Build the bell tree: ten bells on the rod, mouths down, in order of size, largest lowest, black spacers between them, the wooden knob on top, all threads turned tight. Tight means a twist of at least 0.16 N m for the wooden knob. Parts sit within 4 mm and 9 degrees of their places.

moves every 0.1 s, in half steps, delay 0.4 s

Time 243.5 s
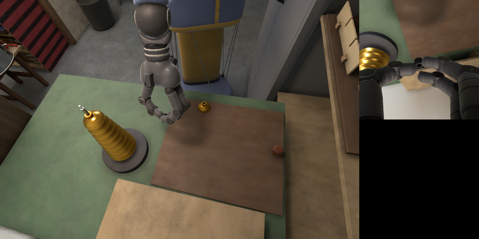C561 R476625319495589454589483458005t500484659i515514661m485508659e385519398

R425428486500478500500e431520556
R417438485500476502500e433526554
R411444484498476502500e435532555
R411452484498478500500e442532548
R411470484500482500500e449534539
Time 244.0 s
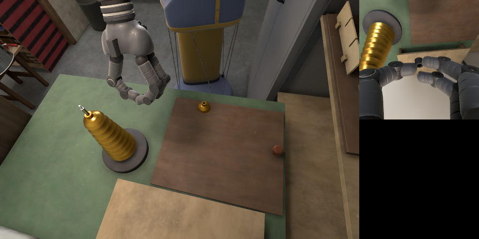C561 R465598317503589455595483473004t500484659i515514661m485507658e372515414

R421492486500488502500e460534526
R445510489500494502500e469532515
R470520495e481524507
R490514500t500504498
R500502502t500502499i500494497m500501501
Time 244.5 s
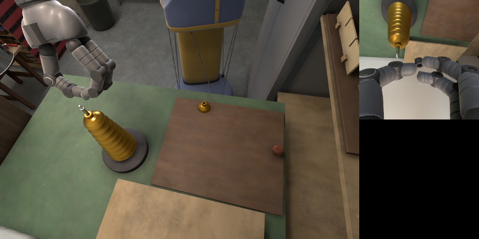C561 R441585312513589456598483494003t500484659i515514661m485507658e356522428

Rm500502501
Ri500495497
Rt500502499
hold
hold
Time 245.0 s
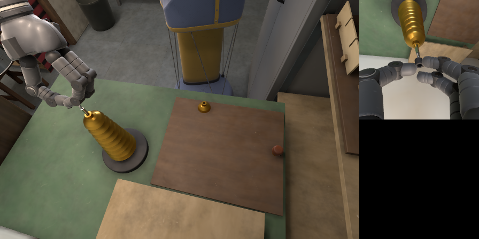C561 R432589311514589457599484497004t500484659i515514661m485507658e352526431

R504496501
R506498499
R506504501
R504510503
R502514502
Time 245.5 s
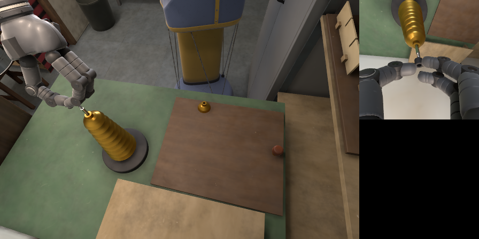C561 R432589311513589457599484497004t500484659i515514661m485508659e352526431

R502516502
R502516502
R504514503
R503508505
hold
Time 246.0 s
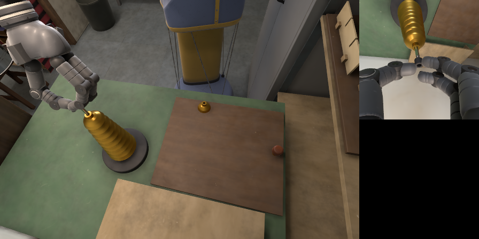C561 R432592310513589457599484497005t500484659i515514661m485509659e352527430

hold
hold
R502512502
R502524502
R502524500e492514501
R502516500t500501499i500496498e494510501
